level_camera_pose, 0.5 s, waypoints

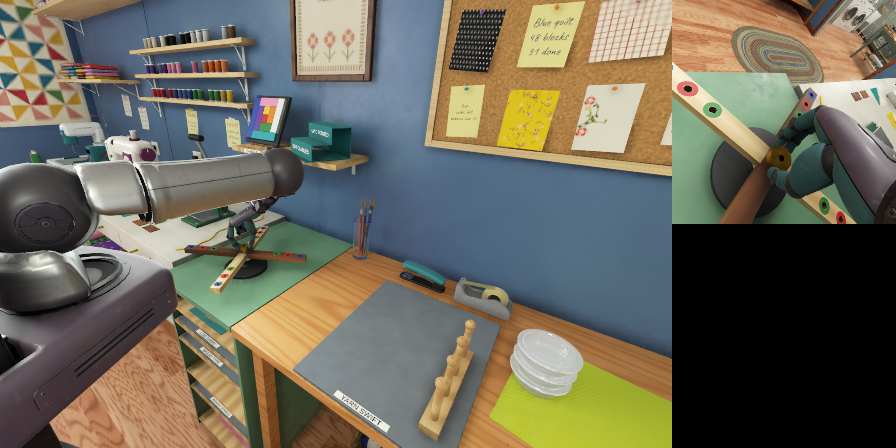R -298 477 893, 1 100 0, -100 1 -5, 24, tips 16 26 124, 24 64 126, 6 66 125, -10 42 56, -22 42 51. Base. Camera 1328, 1 40 92, 100 -2 0
R426619473501600500400501495024t500500500i500500500m500500500r500500500l500500500 B500500500

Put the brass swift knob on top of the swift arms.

R426620474500600500454500589010t499518495i498490497m501491497r500501499
